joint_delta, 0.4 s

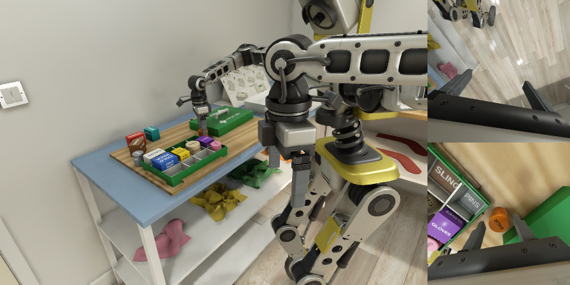R joints 91 66 -105 100 -92 76 24, 431 -345 69, 0 0 -100, 18 -98 0, 60. L joints 3 109 10 126 113 -89 37, 305 343 247, 0 0 -100, 0 100 0, 110. Torso joints 416. Base. Camera 447 716 519, -5 -90 -44, -99 10 -9

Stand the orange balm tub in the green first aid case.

R494499498498496492501500 B500500500
